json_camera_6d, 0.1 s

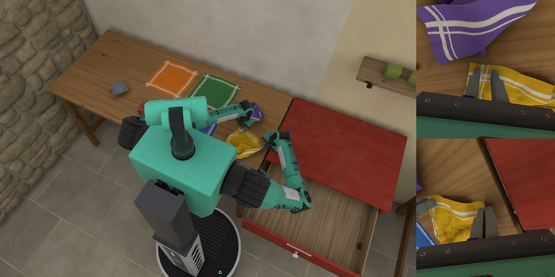R 330 39 1784, -27 22 94, 65 76 0, 2. L 219 -62 1866, 5 52 85, 71 59 -40, 19. Base. Camera 2385, -4 -52 -85
{"right": {"position": [0.330, 0.039, 1.784], "rotation": [0.714, -0.608, 0.347, 0.647, 0.762, 0.003], "gripper": 0.002}, "left": {"position": [0.219, -0.062, 1.866], "rotation": [0.707, -0.620, 0.341, 0.706, 0.586, -0.398], "gripper": 0.019}, "base": [0.000, 0.000, 0.000]}

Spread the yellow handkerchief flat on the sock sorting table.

{"right": {"position": [0.330, 0.039, 1.784], "rotation": [0.714, -0.608, 0.347, 0.647, 0.762, 0.004], "gripper": 0.000}, "left": {"position": [0.221, -0.059, 1.864], "rotation": [0.707, -0.619, 0.341, 0.705, 0.585, -0.400], "gripper": 0.013}, "base": [0.000, 0.000, 0.000]}
